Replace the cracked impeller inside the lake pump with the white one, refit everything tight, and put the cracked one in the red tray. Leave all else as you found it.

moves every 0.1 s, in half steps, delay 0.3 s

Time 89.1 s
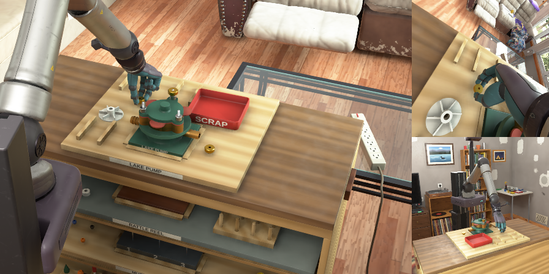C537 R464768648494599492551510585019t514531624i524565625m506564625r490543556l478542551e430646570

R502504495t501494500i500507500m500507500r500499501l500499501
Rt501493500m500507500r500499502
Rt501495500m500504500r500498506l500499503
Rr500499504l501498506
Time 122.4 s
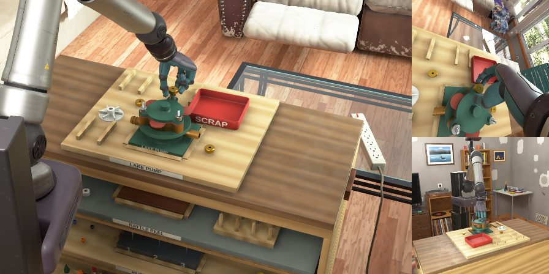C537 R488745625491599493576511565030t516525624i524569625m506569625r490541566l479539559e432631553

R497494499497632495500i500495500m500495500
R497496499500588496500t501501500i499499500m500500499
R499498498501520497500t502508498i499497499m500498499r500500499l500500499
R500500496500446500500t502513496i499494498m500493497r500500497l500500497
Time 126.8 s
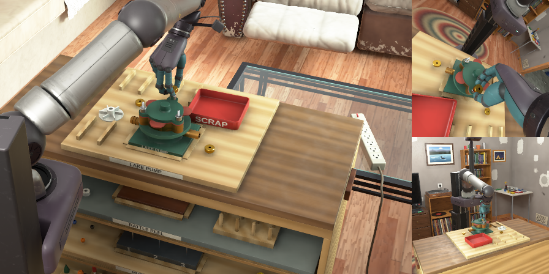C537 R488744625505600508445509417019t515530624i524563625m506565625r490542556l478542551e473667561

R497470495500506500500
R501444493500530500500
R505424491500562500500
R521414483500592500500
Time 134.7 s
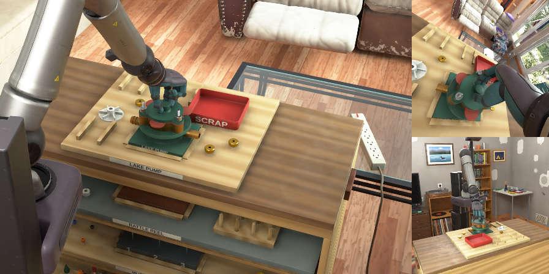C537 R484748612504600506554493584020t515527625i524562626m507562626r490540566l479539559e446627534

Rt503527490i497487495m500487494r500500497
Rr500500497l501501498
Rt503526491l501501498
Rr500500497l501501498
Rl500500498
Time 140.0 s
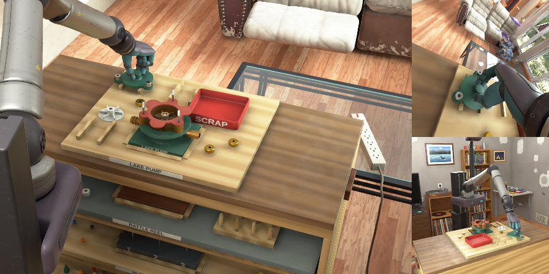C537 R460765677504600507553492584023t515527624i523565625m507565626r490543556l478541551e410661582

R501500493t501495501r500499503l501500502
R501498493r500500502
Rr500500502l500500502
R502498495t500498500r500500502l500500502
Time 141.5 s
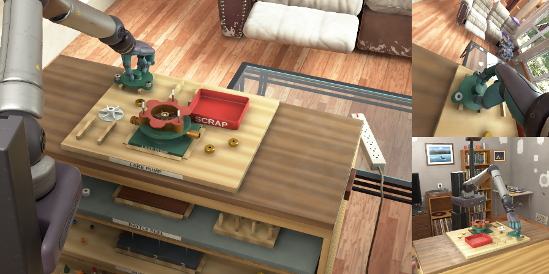C537 R460764677504600507553492584033t516523625i523571625m507571626r490540566l478539560e410661582

hold
R503480496500502500500
R503458492498506501500t499506500i500495500m500494500
R508430480499514503500
R513414462499524503500t500502500i500499500m500498500
R523406437501532502500t501508498i500496499m500496498r500500499l500500499
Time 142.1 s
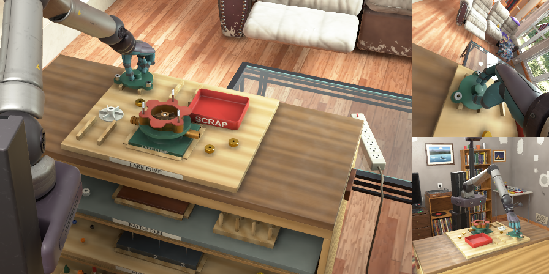C537 R460764677504600506553493584033t516523625i523571625m507571626r490540566l479539560e410661582

R532408415498536501500t500501500i500498500m500499500r500500499l500501500
R539420394498538501500i500498500m500499500r500501500l500501500
R544432382498540501500r500500501
R547448374498540501500
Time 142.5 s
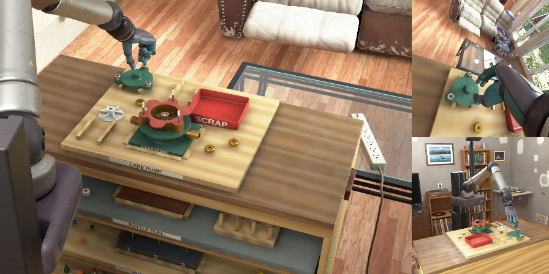C537 R462751672503600506562494578024t515528624i523567625m507566625r490540566l479539560e404654577

R549460369498540501500l500499500
R550474366498540501500
R551484363498540501500
R551498363498540501500
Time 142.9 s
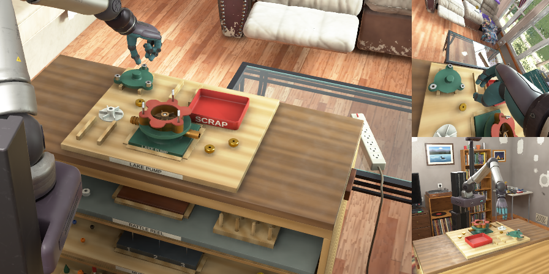C537 R468739655503600505578494563021t515529625i523565625m507565625r490540566l479540560e396646568

R550514366496540502500
R545536375496540502500
R541556388496538502500
R531568418498534501500
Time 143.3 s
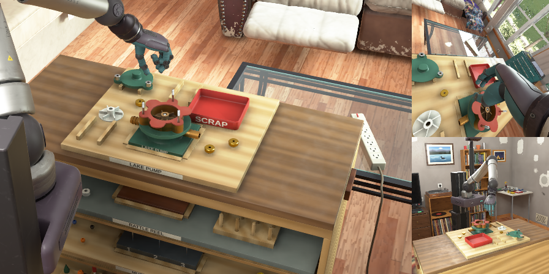C537 R476736633503600503590495544021t515529625i523565625m507565625r490540567l479539560e391641562

R520568446498526501500
R510550471500518500500
R505528487
hold
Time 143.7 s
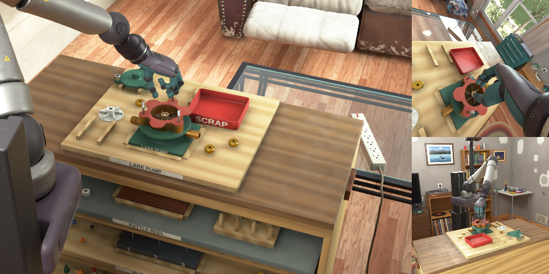C537 R482743615503600501597497523021t515529625i523565625m507565625r490540567l479539560e390644564

R501502497500500500500
R501500497
hold
R503510496
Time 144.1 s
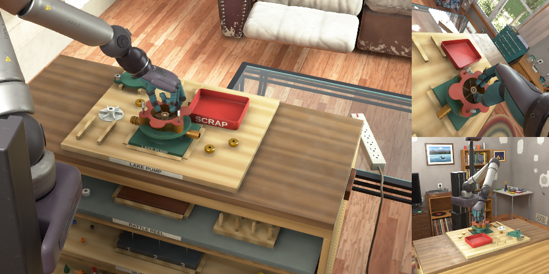C537 R484749612503600501599497516021t515529625i523565625m507565625r490540567l479539560e389648568

R503528496
R503542496499498498500
R501544497
R503532496
Rt500502500i500495500m500496501
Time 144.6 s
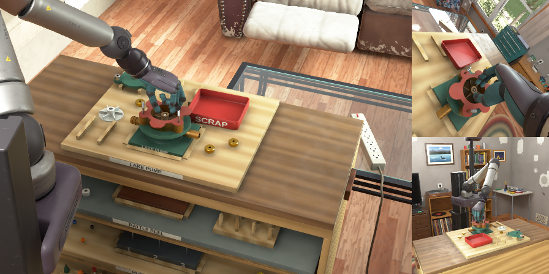C537 R484751612503600501599497516021t515529625i523565625m507565625r490540567l479539560e389648568

R501520497499500503500m500497501
Ri501500500m500497501
Rt501508498i500497499m500500499r500500499
Rt502520494i499492497m499495497r500500497l500501498
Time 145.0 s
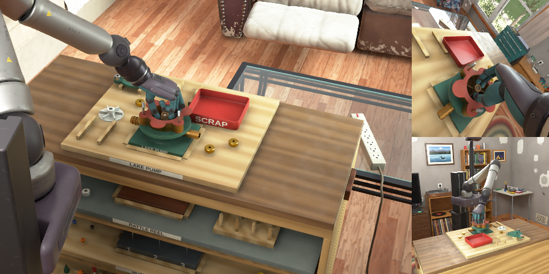C537 R483756612504600500598496517019t515529625i524565626m506561624r490540567l479539560e390652571

R501504497t504530488i498486495m499490495l501500497
Rt505531487i497485494m499489494r500500497l501501497
Ri497485495m499488495r500500497l501501497
Rr500500497
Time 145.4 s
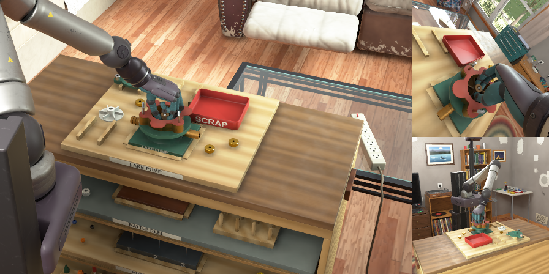C537 R484756612504600500599496517014t514531624i524562625m506558624r490540566l478539559e390652571

Rr500500497l500500498
Rr500500497l500500498
hold
Rr500501497l500501498
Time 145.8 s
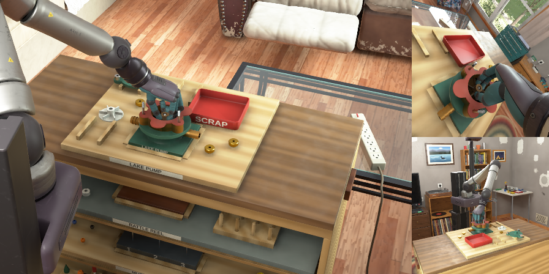C537 R484756612504600500598496517012t513533624i523562625m505557624r490540562l479540555e390652571

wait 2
R503498496r499501499l500501498
R503492496
R503486496
R503480496i498485494r500501499
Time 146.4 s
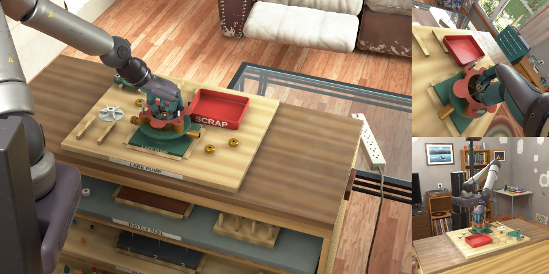C537 R484756612504600500598496517012t513533624i523562625m505557624r490541557l479541552e390652571

R503476496
R503476496i498484494m500491496r500502499e492518511
R503474496
R501474497
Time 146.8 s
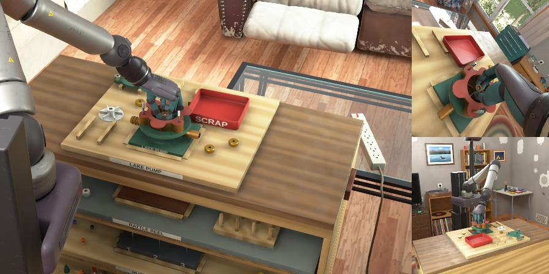C537 R484755612503600500599497517011t514533624i523562625m505556623r490542557l478542551e390651571

R501466497t504528488i498483493m500491494
R501466497
R501466497t504529488i498480493m500489494
R501474497
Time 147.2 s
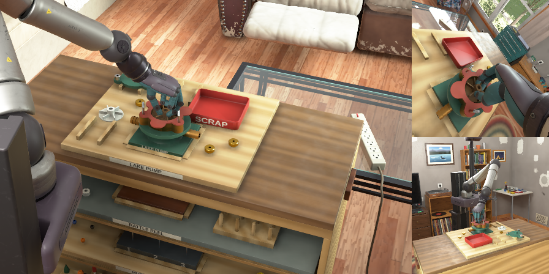C537 R484752612503600500599497517010t514534624i523563626m505556624r490543556l478542550e389650569

R501476497
R503482496
Rt503522492i497485494m500491496
R501496497t503520493i497486495m500492497
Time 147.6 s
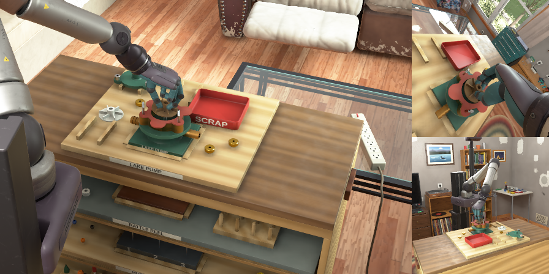C537 R484747612503600500599497517010t513534624i525562626m505556624r490543556l478542550e388648567

hold
hold
hold
R506474499500498500500
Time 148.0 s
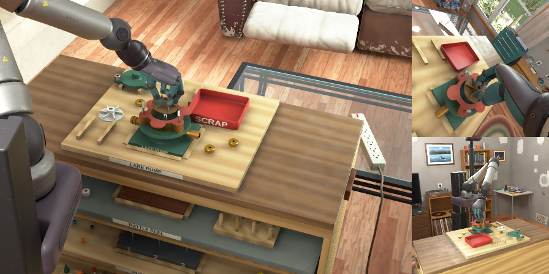C537 R484744612503600500599497517010t513534624i525561626m506556624r490543556l478542550e387647566

R513446505500496500500
R536422522501492502500
R559416542501490502500
R587440562499488503500
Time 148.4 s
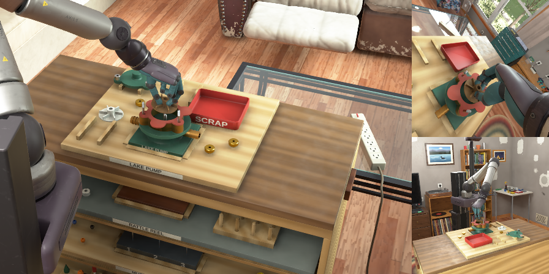C537 R484744612503600500599497517011t513533624i525561626m506556624r490543556l478542550e387646565

R604472575499488503500
R611512579499488503500t504521493
R610542577501488502500t505523492i496485494m500492496
R600572571501488502500t505526490i496483493m500491495
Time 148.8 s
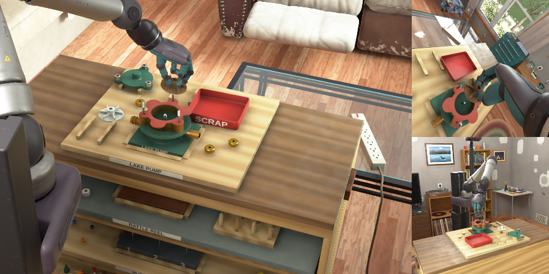C537 R491731618502600500598498522011t513533624i525561626m506556624r490543556l478542550e394642564

R589594563503486501500t505529488i496482492m500489494
R572616551503486501500t505530487i497481492m499489494
R557628539503488501500
R536626522501490502500
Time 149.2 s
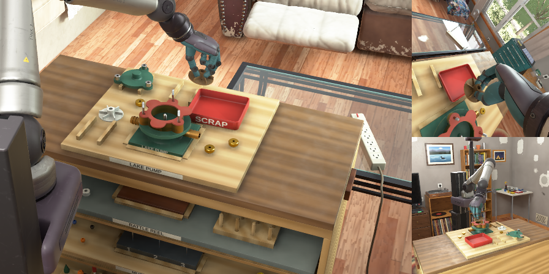C537 R509735631501600499596499529011t514533624i524562626m506556624r490543556l478542550e413649574

R521612510501492502500
R508586503503494501500
R504558498t504523492i496486495m500491496
R499532498t501508498i499495499m500497499
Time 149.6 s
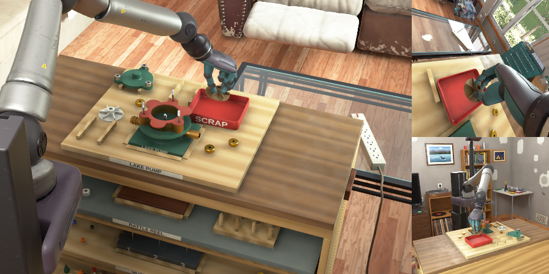C537 R519754639500600499594500535010t513534624i525561625m506556624r490543556l478542550e427661581

Rt500499500i500501500m500501500
R500504496t499497500i501503500m500504500
Rt500496499i500505499m500506500
Rt501494499i499507499m500511500r500498503l500498504
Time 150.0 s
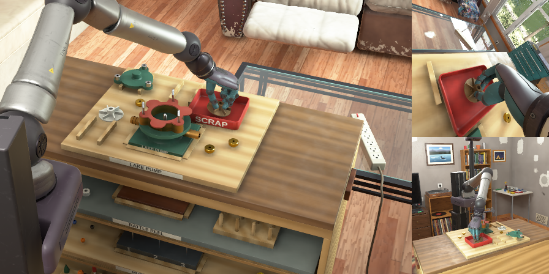C537 R521765640500600500593501538011t514533624i525562626m506556624r490543556l478542550e432666583

Ri499504500m500509501r500496505l500499503
Rt501497500i499501500m500505501r500499505l501498506
Rr500499503l501499503
R500498496r500500502l500500502
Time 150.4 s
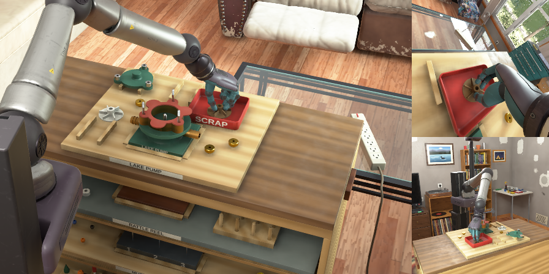C537 R521767640500600500593500538021t514529624i525567625m506562624r490543556l478541551e432667583

R500496496r500500502l500500502
Rr500500502
Rt500501500r500500502
Rr500500502l500500502
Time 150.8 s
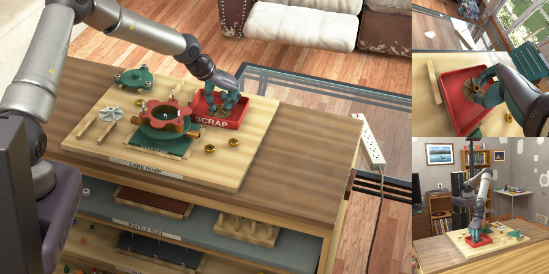C537 R521767640500600500593500538027t515525624i524568625m506567625r490541561l479539556e432667583

Rr500500502
Rr500500502
Rl501500501
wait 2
R498500496
hold
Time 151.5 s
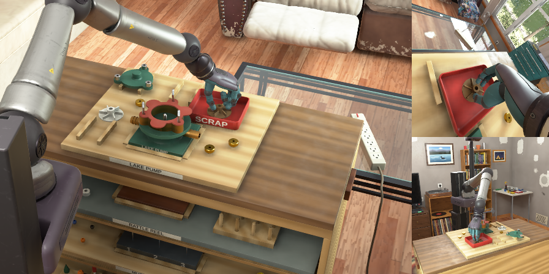C537 R520766640500600500593500538026t515526624i524568625m506567625r490541566l479539560e432666583

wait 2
R499482494500498500500e495522512
R495462494500494500500t500499500e494506505
R477438494502484499500t501505499i499498500m500497499r500500499l500500499
R454426494502474499500t500499500i499500500m500499500r500499500l500499500
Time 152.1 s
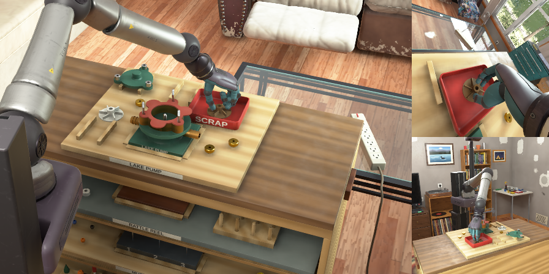C537 R520766640500600500593500538026t515526624i524568625m506567625r490541566l479539560e432666583

R422432492502466499500t501508499i499497500m500496499r500500499l500500499
R396448489502460499500t500498501i501500500m500502500r500500501l500500501
R377470490502458499500i501500500
R369486489502456499500
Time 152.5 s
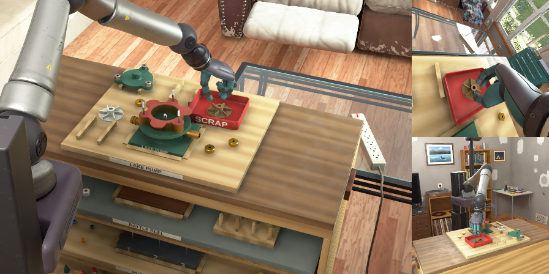C537 R516757640500600500589500546023t515528624i523567625m506565625r490540566l479539559e430659580

R367498488502456499500
R367508488502456499500
R367514488503456501500
R367520488501456502500
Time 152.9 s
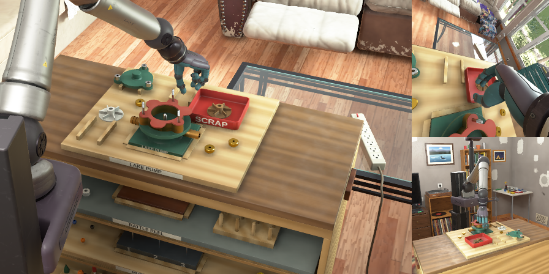C537 R496751639501600501575498566025t515527624i524567625m506567625r490540566l479539560e427644569

R369524487500458500500l500500499
R369530489500458500500
R372534490502458499500
R378536489503458501500
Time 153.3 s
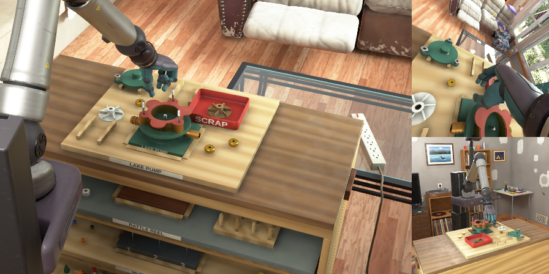C537 R474754638501600502556498583025t515527624i524567625m506567625r490540566l479539560e428636559

R399534490502464499500
R421532490500472500500
R453522494500482500500
R475512495
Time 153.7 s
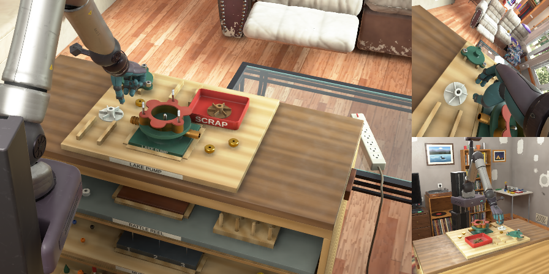C537 R453759636501600503535497593026t515527624i524567625m506567625r490540566l478539559e431634556

hold
R500502496501500502500
hold
hold
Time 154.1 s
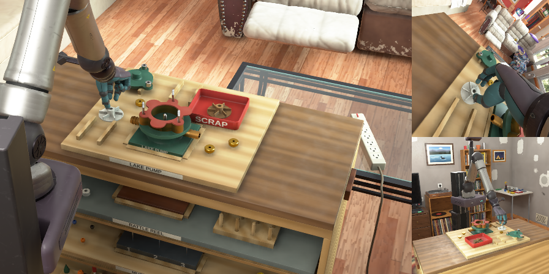C537 R445762636501600503526497597026t515527624i524567625m506567625r490540566l478539559e433635557

hold
R503518496
R503532496
R503540496
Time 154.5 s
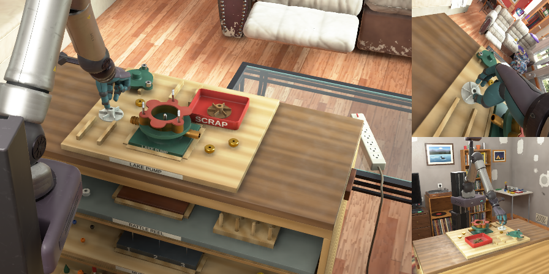C537 R445762636501600503526497597026t515527624i524567625m506567625r490540566l478539559e434635557

R503534496
hold
hold
Rm500500501
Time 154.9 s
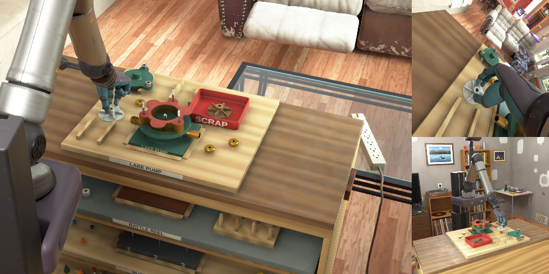C537 R445767636501600503526497597026t515527624i524567625m506567625r490540566l478539559e436637559

Rt500505500i500496500m500496501
hold
Rt500505500i500496500m500496500
R500506496t500500499i500495500m500495500
Ri499500500m500495500
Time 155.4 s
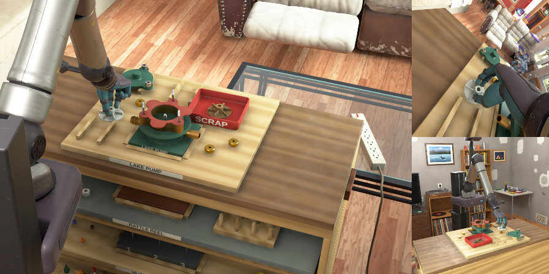C537 R445768636501600504526496597024t515527624i524566625m506567625r490540566l478539559e437639561

Rt500499500
Rt500501500i499499500m500500499
Rt501507499i500496499m500498499r500500499
Rt501512497i500493498m500496498r500500497l501500497
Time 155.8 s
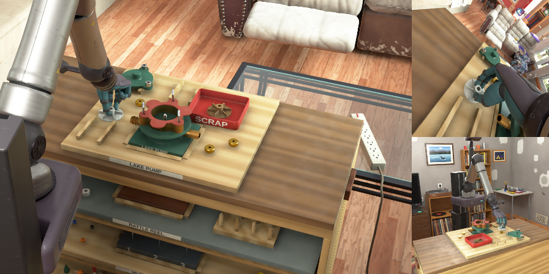C537 R445768636501600503526497597017t515529624i524561625m506561625r490540566l478539559e437639561

Rt501514496i499493498m500494498
Rt501510497i499494499r500500497
Rt501508498i499495499m500496498r500500497l501500498
Rr500500497l501500498
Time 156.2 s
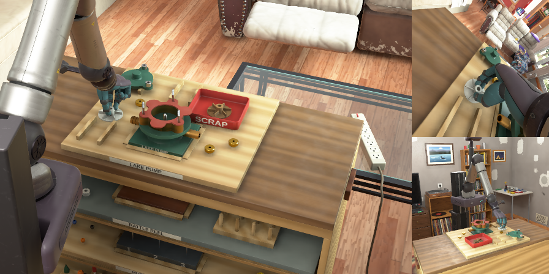C537 R445768636501600503526497597016t515530624i524561625m506561625r490540566l478539559e437639561

Rt501510498m500495498r500500497l500500498
Rt501508498m500496498r500500497l500500498
Rl500500498
Rt501510497i499495498m499495498r500501497l500501498
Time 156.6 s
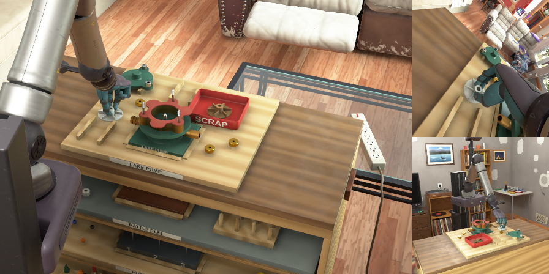C537 R445768636501600503526497597014t515531624i524560625m506560625r490540562l479539555e437639561

Rt501508498m499496499l500501498
hold
Rr499501499l500501499
hold
R503492496
R504474496500504500500r500501499l500501499
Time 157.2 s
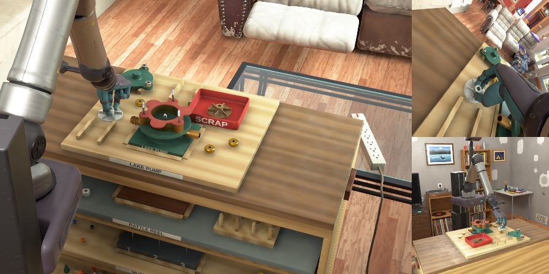C537 R445768636501600503526497597014t515531624i524560625m506560625r490541557l479541552e437639561

R511448490500510500500
R523422484500518500500
R536406473500524500500
R554400464500530500500
R569402455500532500500
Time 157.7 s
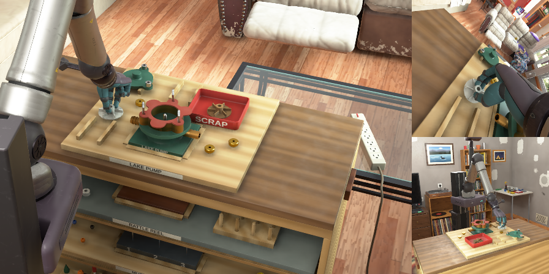C537 R446765635501600503528497596014t515531624i524560625m506560625r490542556l478542551e434636559

R580406449500534500500t501510497m500496498r500501500
R589416445500534500500t501509498
R593426440500534500500t501510497
R600440437500534500500t501511497i499494498m500495498
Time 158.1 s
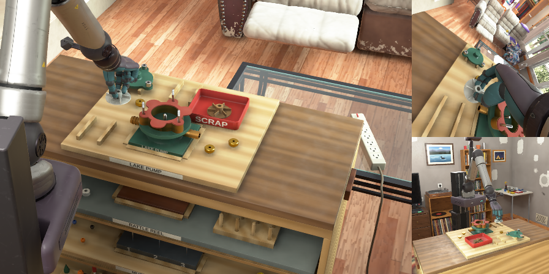C537 R453749631501600503542497591014t515531624i524560625m506560625r490542556l478542550e423628549

R606458434500534500500t501510497m500496498
R600494437500534500500t501509498i499495499
R585538447500534500500
R559570462500528500500m500497499
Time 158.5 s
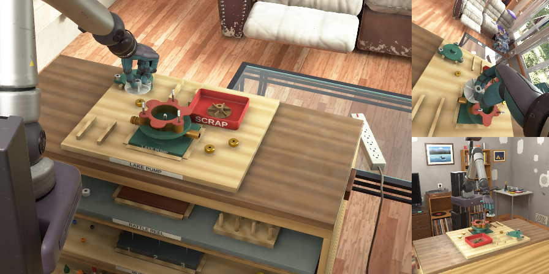C537 R468736622502600503558497581014t515531624i524560625m506559625r490543556l478542550e416623540

R533580477
R513566487
R505540491
hold
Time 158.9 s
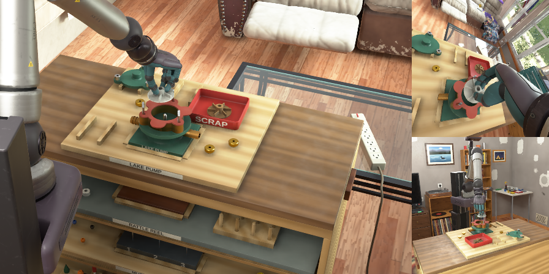C537 R482739614502600503572497569014t515530624i524560625m506559625r490543556l478542550e419624543

hold
hold
hold
hold
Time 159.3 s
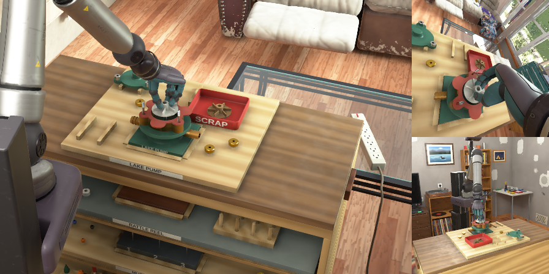C537 R484747612502600502574497567014t515531624i524560625m506560625r490543556l478542550e423627547

hold
R503504496
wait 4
R504506494500502500500
R505512491
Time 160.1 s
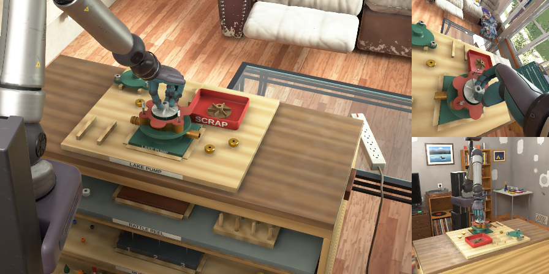C537 R484747613502600502574497567014t515531624i524560625m506560625r490543556l478542550e424627547

R505516491
R503520492
R502520495
R502520495500500500500
hold
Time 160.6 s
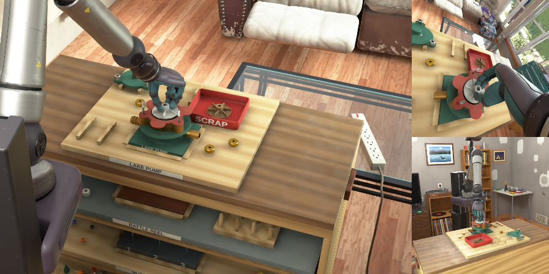C537 R484748612502600502575497566014t515531624i524560625m506560625r490543556l478542550e424627548

hold
hold
Rt500507498i499496499
Rt500502500i500499500m500499500
